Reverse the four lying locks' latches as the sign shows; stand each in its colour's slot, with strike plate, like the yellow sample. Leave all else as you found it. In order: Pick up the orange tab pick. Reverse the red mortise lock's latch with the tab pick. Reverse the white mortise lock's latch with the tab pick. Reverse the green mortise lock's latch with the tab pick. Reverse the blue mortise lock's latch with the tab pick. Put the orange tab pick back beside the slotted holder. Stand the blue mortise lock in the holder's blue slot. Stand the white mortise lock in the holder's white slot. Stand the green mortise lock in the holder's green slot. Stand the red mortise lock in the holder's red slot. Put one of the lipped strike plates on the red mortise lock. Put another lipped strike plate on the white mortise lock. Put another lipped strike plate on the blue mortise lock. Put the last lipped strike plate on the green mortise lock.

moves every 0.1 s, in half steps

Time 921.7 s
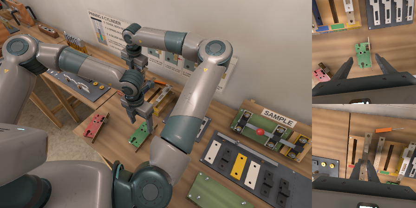C551 R471649410492599506582510444022e547578358 L483659343505600497582494444088e398574357

L498498498
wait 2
R500496496504502504500 L498510498500502500500
R502498494507502509500 L500524498
R503498494509502513500 L500542498
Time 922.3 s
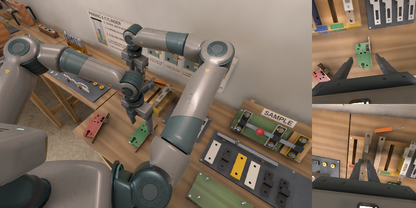C551 R471649410489599508581514443022e549578358 L483661343505600496582494443088e398575358

R505500494509500515500 L502554498
R503504494507500511500 L500560498
R500510496 L500556496
R498514496 L498546496
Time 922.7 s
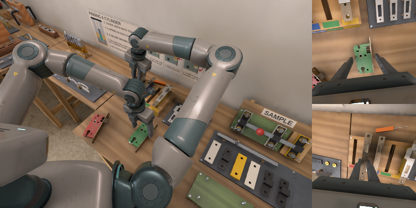C551 R472650409483598511580520444022e554581355 L484670343505600496582494443088e400579359

R498514496 L496534496
R502512496 L498522498
R503506494
R502504496498500496500
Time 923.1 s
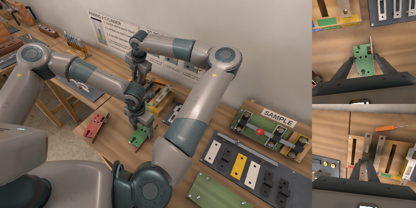C551 R473653409483598511580521444022e555582355 L484674343505600496582494443088e400582360

R498504498493500491500 L498498498500500500460
R492510501489500483500 L498498498500500500460
R488514505486500477500 L498498498500500500460
R486520505486500475500 L498498498500500500490
